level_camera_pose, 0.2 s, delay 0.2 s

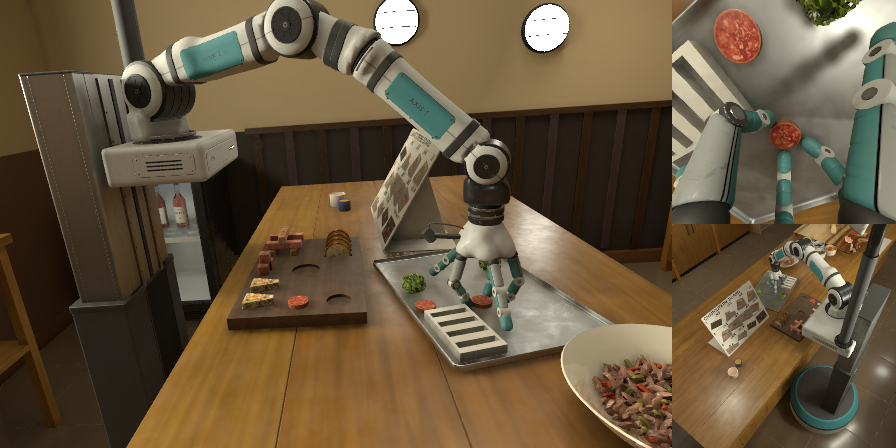R 246 383 702, 0 100 0, 95 0 30, 45, tips 0 -30 146, 112 -37 130, 18 25 146, -18 25 146, -113 -36 129. Base. Camera 402, -2 30 95, 100 7 0
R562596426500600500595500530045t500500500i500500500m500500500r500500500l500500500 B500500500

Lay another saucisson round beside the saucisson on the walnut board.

R562596426500600500595500530020t500510497i497501503m494492498r506492498l504501503
